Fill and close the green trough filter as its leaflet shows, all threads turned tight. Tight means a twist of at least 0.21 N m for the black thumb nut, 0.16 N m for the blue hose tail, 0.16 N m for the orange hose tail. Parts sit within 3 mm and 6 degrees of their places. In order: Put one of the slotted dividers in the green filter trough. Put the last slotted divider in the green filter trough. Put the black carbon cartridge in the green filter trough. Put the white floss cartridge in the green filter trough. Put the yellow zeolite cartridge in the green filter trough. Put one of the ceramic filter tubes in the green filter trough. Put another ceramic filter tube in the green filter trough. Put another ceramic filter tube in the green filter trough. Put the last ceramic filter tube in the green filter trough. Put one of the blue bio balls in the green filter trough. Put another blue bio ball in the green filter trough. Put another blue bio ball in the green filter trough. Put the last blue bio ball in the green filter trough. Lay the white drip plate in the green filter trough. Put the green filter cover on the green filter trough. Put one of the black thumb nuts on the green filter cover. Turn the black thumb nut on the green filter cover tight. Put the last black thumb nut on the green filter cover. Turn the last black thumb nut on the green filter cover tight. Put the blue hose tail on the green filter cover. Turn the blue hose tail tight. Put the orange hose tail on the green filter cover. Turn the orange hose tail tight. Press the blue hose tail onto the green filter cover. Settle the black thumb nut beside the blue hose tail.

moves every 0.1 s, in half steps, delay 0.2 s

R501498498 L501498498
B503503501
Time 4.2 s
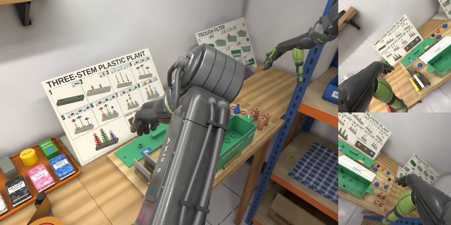C537 R589587417501600499437501577096t515488623i521606624m504606625r487607622l472604602e671576399 L498583335500600500562501422096t515512623i521394624m504394625r487393622l472396602e495573251

B510511503
B520522505
B529532508
B536539510
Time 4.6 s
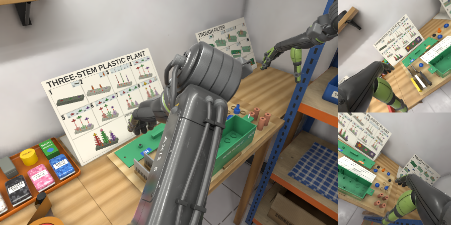C537 R586587417500600499436500577096t515488623i521606624m504606625r487607622l472604602e668576399 L496582335499600500563501422096t515512623i521394624m504394625r487393622l472396602e493573251

B540544511
B541545511
B538543511
B534538510
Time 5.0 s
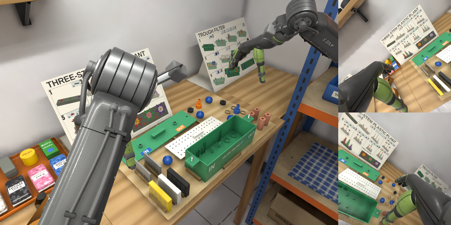C537 R556587417501600499434501575096t515488623i521606624m504606625r487607622l472604602e643576401 L468583332500600500565500424096t515512623i521394624m504394625r487393622l472396602e472573248

B527530508
B519520506
B509510503
hold
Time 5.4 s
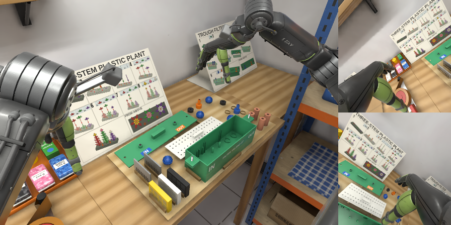C537 R531587416501600500432501573096t515488623i521606624m504606625r487607622l472604602e618576403 L446584328500600501567500426096t515512623i521394624m504394625r487393622l472396602e451573245

hold
hold
hold
hold
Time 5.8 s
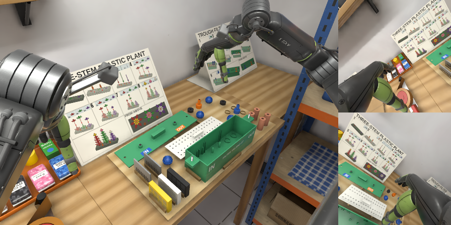C537 R531587416500600499432501573096t515488623i521606624m504606625r487607622l472604602e614576403 L447582328499600500567501426096t515512623i521394624m504394625r487393622l472396602e448573245

hold
hold
hold
hold
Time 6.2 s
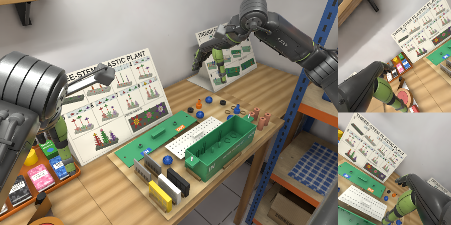C537 R530587416501600499432501573096t515488623i521606624m504606625r487607622l472604602e613576403 L445583328500600500567500426096t515512623i521394624m504394625r487393622l472396602e448573245

hold
R500492500e497494501 L500492500e499494502
R501478498e497480501 L500478500e499480502
R501462498e500462500 L501462498e500462500
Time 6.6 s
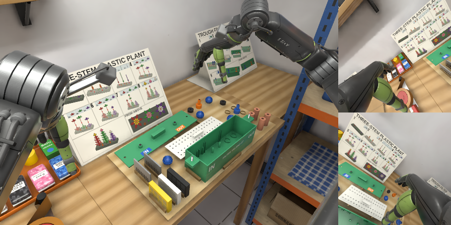C537 R530587416501600499432501573096t515488623i521606624m504606625r487607622l472604602e614576403 L446583328500600500567500426096t515512623i521394624m504394625r487393622l472396602e448573245

R502450496e498452499 L502450496e500452500
R504440497e496448500 L504440497e501448503
R501444498e496450500 L503442499e502452505
R501456498e496460500 L501458498e500462504
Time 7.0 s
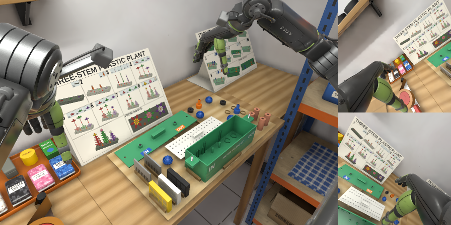C537 R530578416501600499432501573096t515488623i521606624m504606625r487607622l472604602e613569403 L445574328500600500568501426096t515512623i521394624m504394625r487393622l472396602e448566245

R501462498e497464501 L501462498e499464502
R501458498e500460500 L501458498e500458500
R503464499e502462501 L501464498e500462500
R504478497e503474499 L502478496e499474497
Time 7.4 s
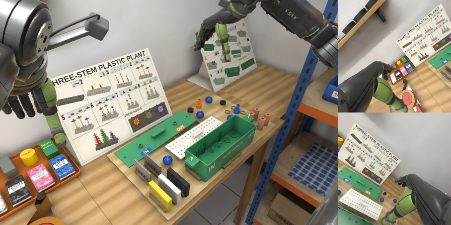C537 R530568416501600499432501573096t515488623i521606624m504606625r487607622l472604602e613560403 L445564329500600500567500426096t515512623i521394624m504394625r487393622l472396602e448556245

hold
R501498498
hold
hold
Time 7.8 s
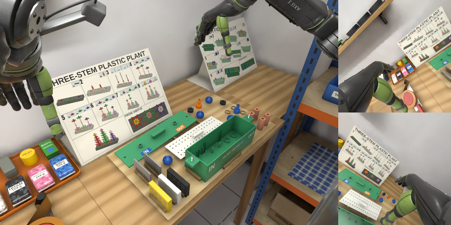C537 R530565416501600499432501573096t515488623i521606624m504606625r487607622l472604602e614554403 L445561328500600500568500426096t515512623i521394624m504394625r487393622l472396602e448550244

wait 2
R500500496499500502500
R494504490495500504500
R487508486492498507500
R483510482488498509500
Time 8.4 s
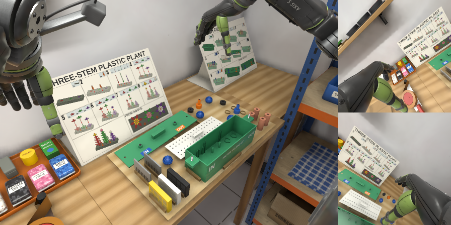C537 R530565416500600499432501573096t515488623i521606624m504606625r487607622l472604602e614554403 L445561328500600500567500426096t515512623i521394624m504394625r487393622l472396602e448551245

R477514476483498514500
R473516470482498517500
R470518463476498519500
R468518458472498522500
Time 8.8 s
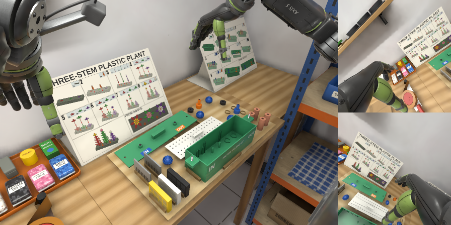C537 R526568412493599490431502572096t515488623i521606624m504606625r487607622l472604602e613557403 L445561328500600500567500426096t515512623i521394624m504394625r487393622l472396602e448551245

R465518451466500525500
R464516449461502527500
R464512444455502528500e497550496
R466506441450502530500
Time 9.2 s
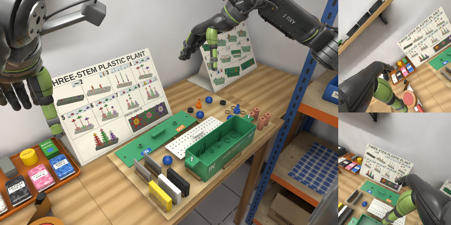C537 R518572403478593470430506571096t515488623i521606624m504606625r487607622l472604602e613563403 L445561328500600500567500426096t515512623i521394624m504394625r487393622l472396602e448551245

R469500440445504530500
R474494443439508529500
R479484446432508529500
R484476453428510529500
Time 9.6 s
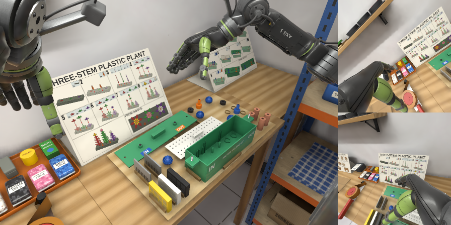C537 R509573389460570441429517568096t515488623i521606624m504606625r487607622l472604602e614573402 L445561328500600500567500426096t515512623i521394624m504394625r487393622l472396602e448550244

R490470463422512526500
R498466474418512526500e517562477
R506462489412514525500e521566473
R513462505405514524500
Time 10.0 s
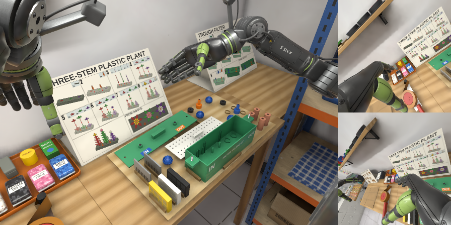C537 R505566378445521419428538559096t515488623i521606624m504606625r487607622l472604602e617584399 L445561328500600500567500426096t515512623i521394624m504394625r487393622l472396602e448550244

R522464523404514523500
R530470541402514522500
R538480559397516522500
R547494573395516523500
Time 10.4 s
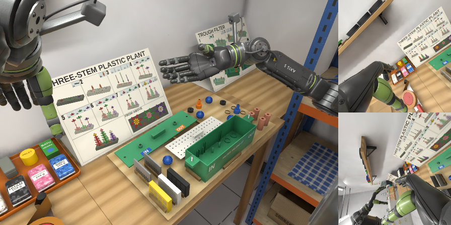C537 R507556380438458434425558533096t515488623i521606624m504606625r487607622l472604602e623597393 L445561328500600500567500426096t515512623i521394624m504394625r487393622l472396602e448550244

R556508585395518523500
R566526592394518524500
R576544595395520525500
R584564593396522528500
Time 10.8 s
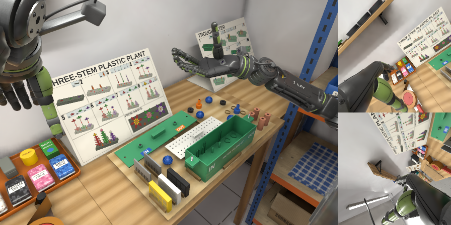C537 R516553398443418493418557496096t515488623i521606624m504606625r487607622l472604602e632607384 L445561328500600500567500426096t515512623i521394624m504394625r487393622l472396602e448550244

R593580589398526529500e547528439
R600596581400528530500e552516442
R609606568403532532500e552508442
R615618553408536532500e551506439
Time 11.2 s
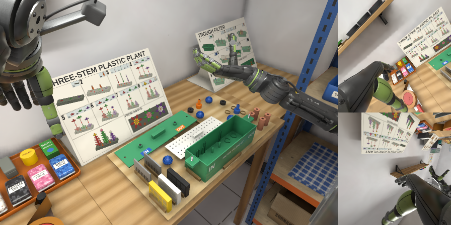C537 R535567421463432563407528476096t515488623i521606624m504606625r487607622l472604602e643614371 L445561328500600500567500426096t515512623i521394624m504394625r487393622l472396602e448550244

R621622536412540532500e550498441
R628622519414544533500e551490443
R634618509415552536500e546484452
R620592505422554540500e532482474
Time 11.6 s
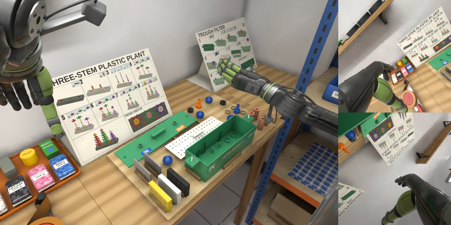C537 R560594435495487599400493494096t515488623i521606624m504606625r487607622l472604602e655614358 L445561328500600500567500426096t515512623i521394624m504394625r487393622l472396602e448550244

R586554505433548541500e516482500
R553522508444538540500e501486519
R527502508453530536500e496488529
R515494501457526534500e491490534
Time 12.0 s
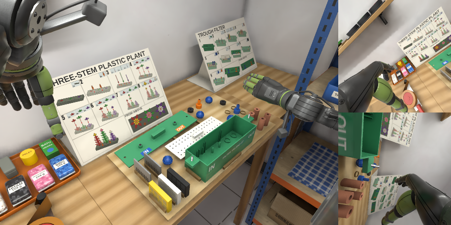C537 R586617436524546585411475538096t515488623i521606624m504606625r487607622l472604602e663610352 L446561328500600500567500426096t515512623i521394624m504394625r487393622l472396602e448550245

R510490494459522530500e492488532
R507486488461518527500e494488528
R502484483463516526500e495486527
R500484479465514522500e496486525
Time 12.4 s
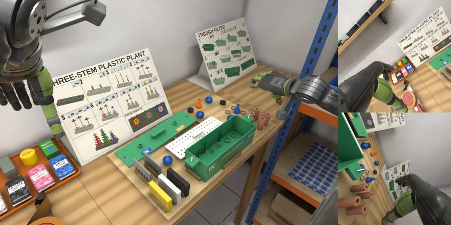C537 R590619436523577559428472564096t515488623i521606624m504606625r487607622l472604602e661608358 L445561329500600500567500426096t515512623i521394624m504394625r487393622l472396602e448550245

R499482477467512519500e494488524
R498480474470508518500e494488520
R497480471472506514500e498486517
R497480471475506514500e498486517
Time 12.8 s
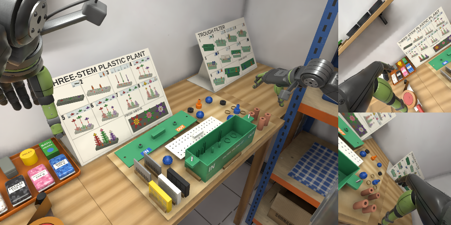C537 R590616431514593535440480577096t515488623i521606624m504606625r487607622l472604602e660605363 L446561328500600500567500426096t515512623i521394624m504394625r487393622l472396602e448550245

R497480471476506510500
R498482474479504509500
R499482477483502507500
R498484478486500506500
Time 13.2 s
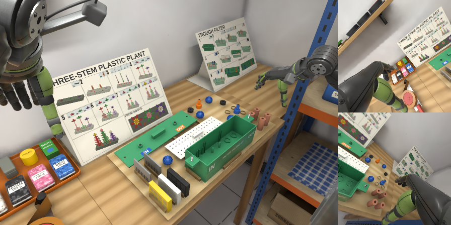C537 R589613425506599515445491583096t515488623i521606624m504606625r487607622l472604602e660602367 L446561328500600500568500426096t515512623i521394624m504394625r487393622l472396602e448550245

R499484481488500505500
R501488485489502503500
R501492489492502502500
R499494493
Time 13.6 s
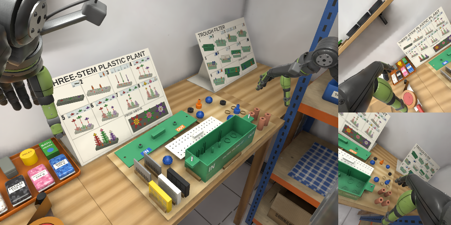C537 R588610420501600504446497584096t515488623i521606624m504606625r487607622l472604602e659601368 L446561329500600500567500426096t515512623i521394624m504394625r487393622l472396602e448550245

hold
hold
R502498496
hold
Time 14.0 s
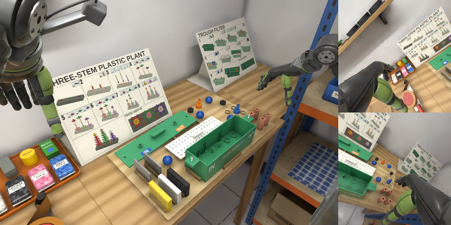C537 R588609419500600500447500585096t515488623i521606624m504606625r487607622l472604602e659601369 L446561329500600500567500426096t515512623i521394624m504394625r487393622l472396602e448550245

hold
Lr500504501
Li501500500m501500500r500524499l501512505
Li502500500m502500500r501558481l504543504
Li502500500r502560455l507563481
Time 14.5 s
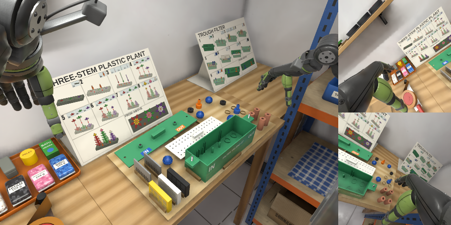C537 R589609418500600500447500585096t515488623i521606624m504606625r487607622l472604602e659601369 L446561328500600500567500426096t515512623i521394624m504394625r488396622l472396602e448550245

Lr503538450l506550456
Ll503523457
Ll500502475
Ll500499494
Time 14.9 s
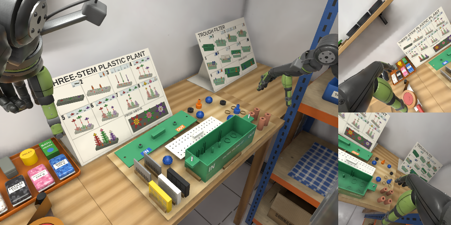C537 R589609419500600500447500585096t515488623i521606624m504606625r487607622l472604602e659601369 L446561328500600500568500426096t515512623i523394624m506394625r490460576l479462575e448550245

Lr500500496l500499496
Rr500497501
Ri501500500m501500500r500476499l501488505 Lr500500498l501500498
Ri502500500m502500500r501442481l505457504 Lr500500499
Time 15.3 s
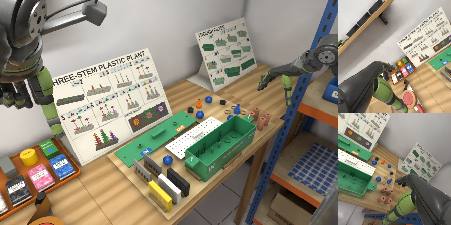C537 R589609419500600500447500585096t515488623i521606624m504606625r487607622l472604602e659601369 L446561328500600500567500426096t515512623i523394624m506394625r490460568l478461561e448550245

Ri502500500r502440455l507437481
Rr502462451l505450456
Rr501489467l503477458
Rl501498477
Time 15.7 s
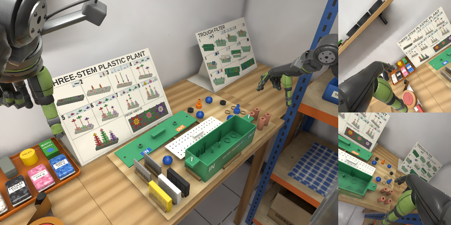C537 R589609419500600500447500585096t515488623i523606624m506606625r489543591l477548597e659601369 L446561328500600500567500426096t515512623i523394624m506394625r490460566l479461559e448550245

Rr501500498l500501491
R498498504500498500500t500508501i501489501m500492500r501500495l500501495 L504504500500504500500t500492501i501511501m500508500
R490504522t500512501i501485501m500488500 L516520513500516500500t500488501i501515501m500512500
R486506534499498502500t500513501i500487500m500488500 L527538526500528500500t500487501i500513500m500512500
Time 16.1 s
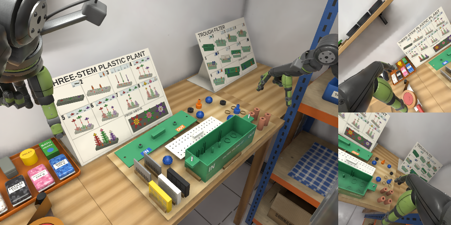C537 R589609419500600500447500585096t515488623i523605624m506606625r490540570l478538561e659601369 L446561329500600500567500426096t515512623i523395624m506394625r490460566l479461559e448550245

R490504522499498502500t500512500i500489500m500488500 L535554537500538500500t500488500i500511500m500512500
Rt500513500i500488500m500488500 L540562540501544498500t500487500i500512500m500512500
Rt500513500i500487500m500488500 L542564541503546499500t500487500i500513500m500512500
Rt500512500i500488500m500488500 L542562541503544499500t500488500i500512500m500512500
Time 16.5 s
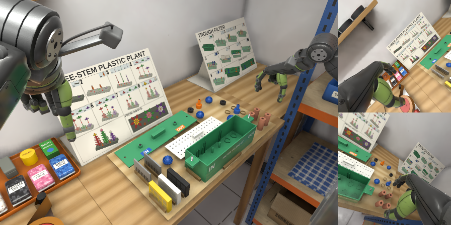C537 R586610424500600499445501584070t515504624i524587625m506590625r490540566l478539559e658599372 L452570335500600500549500413069t515496624i524413625m506410625r490460566l479461559e447554246

Rt500511500i500493500m500488500 L542562541500544500500t500489500i500512500m500512500
Rt500509500i500495500m500490500 L540564540500546500500t500491500i500512500m500512500
Rt500502500i500496500m500495500 L541564542501546498500t500491500i500511500m500512500
Rt500503500m501497500 L539564541503544499500t500490500i500505500m500511500
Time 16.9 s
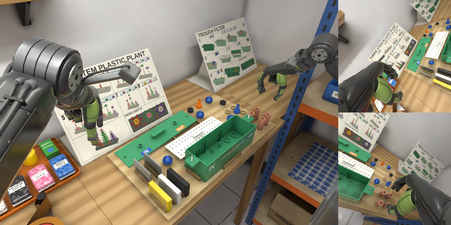C537 R586610423499600500445500584041t515519624i524574625m506575625r490540566l478539559e658599372 L461584345500600500517500401039t515481624i524429625m506425625r490460566l479461559e447562250

Rt500503499m500498499 L542564541503544499500t500491500i500504500m500505500
Rt500501500m500499500 L542564541501544498500t500496500m500504500
Rt500504499i500498499m500498499 L542564541501546498500t500500499i500501500m500501500e511530547
Rt500499500i500501500m500500501 L539564541502546501500t500494498i499504499m500505498r500499499l500499499
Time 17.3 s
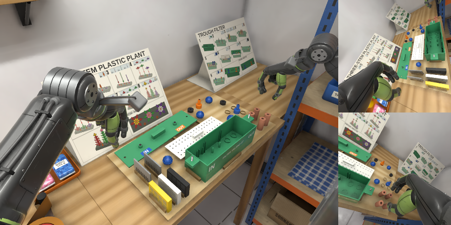C537 R586610424499600499445500584032t515523624i524570625m506570625r490540566l478539559e658599372 L469599354501600500483500401018t515471625i524437626m506436625r490460566l479461559e448570258

Rt500500501i500501500 L539562541502544501500t500499500i500501500m500501500l500499500
Rt500499501 L540564540500544500500t500494499i500503499m500503499r500500499l500500499
L540566540501544498500t501490497i499505498m500504498r500500497l500500498
L536566535503540499500t500501500i500498500m500499500r500500501l500500501
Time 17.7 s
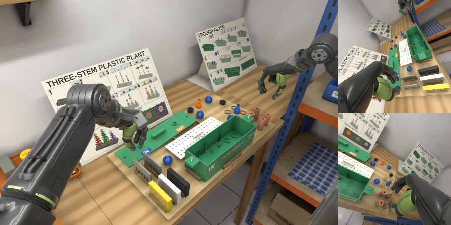C537 R586610424499600499445500584033t515523624i524570625m506570626r490540566l478539559e658599372 L478613364501600500452500412013t515468624i523440625m506440625r490460566l479461559e451577269

L529564527502532501500t500504502
L520552518502522501500
L510528507
hold
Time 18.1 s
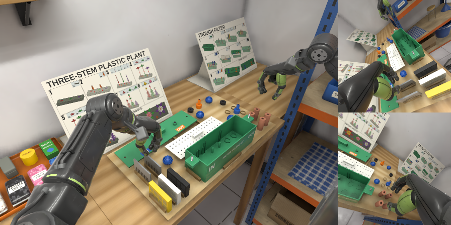C537 R586610424499600499445500584032t515523625i524571625m506570626r490540566l478539559e658599372 L485627372501600500430500429013t515467624i523439625m506439625r490460566l479461559e457585281

L499498497500500500500
hold
hold
hold
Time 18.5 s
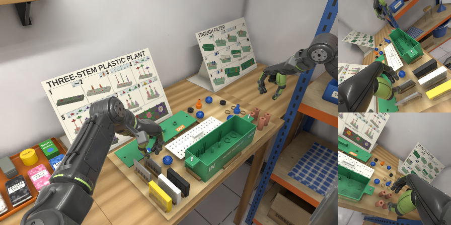C537 R586610423499600499445500584032t515523625i524571625m506570626r490540566l478539559e658599372 L485630372501600500428501430014t515468625i524438625m506439625r490460567l479461560e459586283

hold
R500494496 L498496495
R498494495 L499494493
hold
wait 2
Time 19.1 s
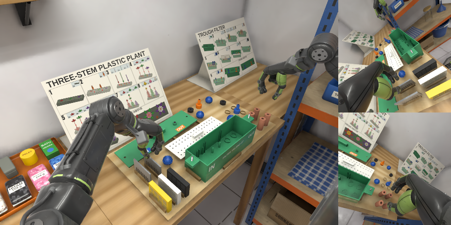C537 R586610423499600499445500584032t515523625i524571625m506570626r490540566l478539559e658599372 L485629372501600500428501430014t515468625i524438625m506439625r490460567l479461560e459586283

L502522501500504500500
L505546503500506500500
L504548500
L501534498
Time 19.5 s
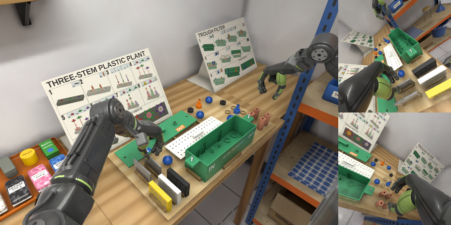C537 R586610423499600499445500584032t515523625i524571625m506570626r490540566l478539559e658599372 L486632372501600500427501432014t515468625i524438625m506439625r490460567l479461560e459587283

L499518497
hold
hold
hold
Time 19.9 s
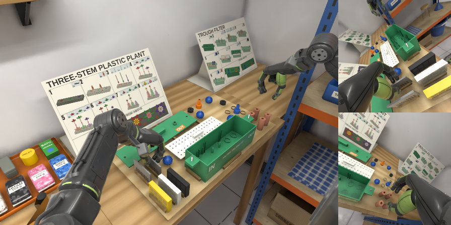C537 R586610423499600499445500584032t515523625i524571625m506570626r490540566l478539559e658599372 L486639373501600500426500432014t515468625i524438625m506439625r490460567l479461560e461591284

Lt500493499i500504500m500504500
hold
Lt500494500i500504500m500504500
Lt500496500i500504500m500504500
Lt500497500i500504500m500504500
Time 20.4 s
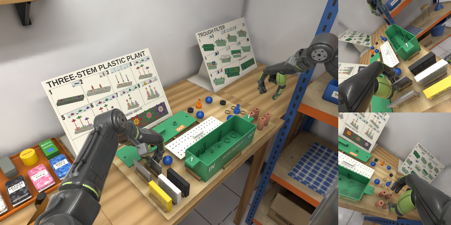C537 R586610423499600499445500584032t515523625i524571625m506570626r490540566l478539559e658599372 L486639373501600500426501432005t515462624i524441625m506442625r490460567l479461560e461591284

Lt500496500i500505500m500504500
Lt500501500m500499500
Lt500495498i499501499m500501499r500500499l500500499
Lt501490496i499502498m500503498r500500497l500500498
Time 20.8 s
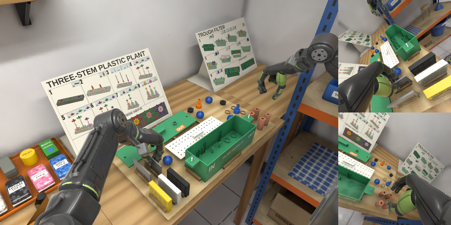C537 R586610423499600499445500584032t515523625i524571625m506570626r490540566l478539559e658599372 L486639373501600500426501432001t515461625i524445626m506445626r490460567l479461560e461591284

Lt501487495i499504498m500505497l501500497
L501486498t501489496r500500497
L502462496m500505498r500500497l501500497e492478502
L504432497e486464504
